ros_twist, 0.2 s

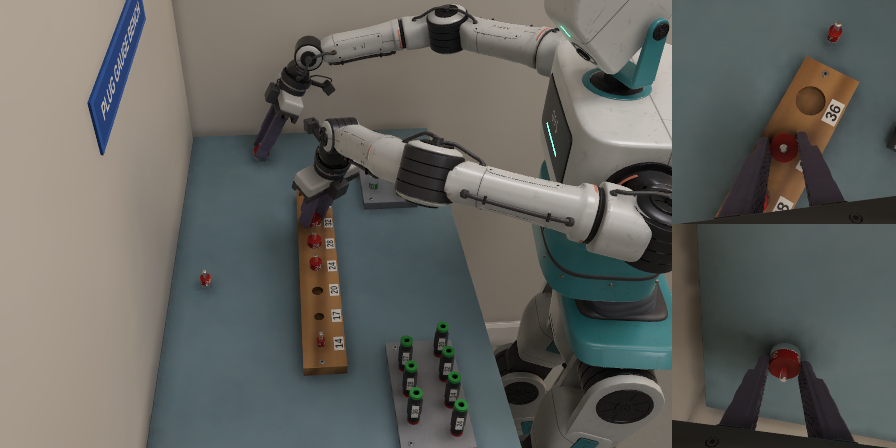R 705 -387 29, 45 12 -89, -26 97 0, 35. L 557 -131 39, 24 -25 -94, -70 -71 0, 31. Base. Camera 416 1013 991, 6 -76 -65, -100 -8 0

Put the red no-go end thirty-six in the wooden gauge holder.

right_twist: {linear: {x: 0.000, y: 0.000, z: 0.000}, angular: {x: 0.00, y: 0.00, z: 0.00}}
right_gripper: {position: 0.024}
left_twist: {linear: {x: 0.000, y: 0.000, z: -0.011}, angular: {x: 0.00, y: 0.00, z: 0.00}}
left_gripper: {position: 0.020}
cmd_vel: {linear: {x: 0.000, y: 0.000}, angular: {z: 0.00}}
